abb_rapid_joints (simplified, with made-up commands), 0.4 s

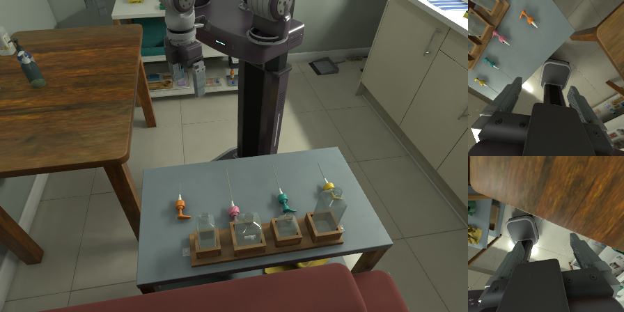R joints 37 19 5 113 0 43 -37, 345 -407 369, 0 0 -100, 0 -100 0, 94. L joints -1 9 19 118 0 34 1, 371 184 336, 0 0 -100, 0 -100 0, 94. Torso joints 823. Camera 765 790 789, -48 -51 -72, -73 68 0
T_ROB_R: MoveAbsJ [37.4,19.0,4.8,113.1,0.0,43.1,-37.4], v10, fine, tool0;
T_ROB_R: g_MoveTo 94.0;
T_ROB_L: MoveAbsJ [-0.8,9.0,19.4,118.0,-0.1,33.7,0.9], v10, fine, tool0;
T_ROB_L: g_MoveTo 94.0;
Set_torso [822.9];

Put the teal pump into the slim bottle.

T_ROB_L: MoveAbsJ [6.5,11.3,23.0,119.3,-0.1,26.6,0.9], v150, fine, tool0;
